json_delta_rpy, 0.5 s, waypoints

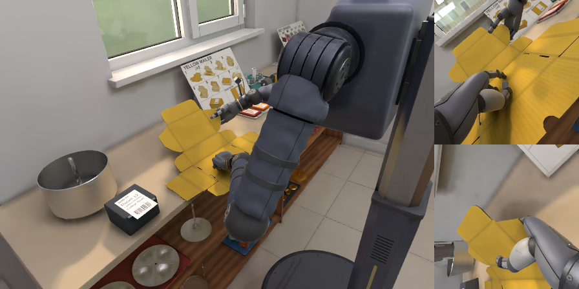R 633 -104 891, 15 98 -9, 82 -17 -54, 47, tips 15 16 124, 21 78 125, 4 78 125, -12 78 122, -27 80 109. L 448 34 767, 33 -17 -93, -85 38 -37, 0, tips 33 -74 98, 28 -114 120, 5 -40 64, -10 -37 59, -22 -37 54. Base. Camera -120 715 1433, 56 -64 -52, -78 -62 -8

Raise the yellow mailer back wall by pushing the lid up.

{"right": {"position": {"x": -74.2, "y": 6.1, "z": 32.0}, "rotation": {"roll": -5.3, "pitch": -16.2, "yaw": 5.7}, "grip": 0.48, "thumb": {"thumb_x": 0.0, "thumb_y": -0.1, "thumb_z": 0.0}, "index": {"index_x": -0.1, "index_y": -3.0, "index_z": 0.2}, "middle": {"middle_x": 0.0, "middle_y": 0.5, "middle_z": 0.2}, "ring": {"ring_x": 0.0, "ring_y": -0.2, "ring_z": 0.0}, "little": {"little_x": 0.3, "little_y": 0.1, "little_z": 0.0}}, "left": {"position": {"x": -1.1, "y": 1.9, "z": -14.8}, "rotation": {"roll": 1.9, "pitch": 1.8, "yaw": 0.0}, "thumb": {"thumb_x": -1.2, "thumb_y": 1.9, "thumb_z": 2.4}, "index": {"index_x": 2.1, "index_y": 12.9, "index_z": 4.3}, "middle": {"middle_x": 0.8, "middle_y": 0.8, "middle_z": 0.5}, "ring": {"ring_x": -0.2, "ring_y": 0.1, "ring_z": 0.2}, "little": {"little_x": 0.8, "little_y": -0.6, "little_z": -0.3}}}
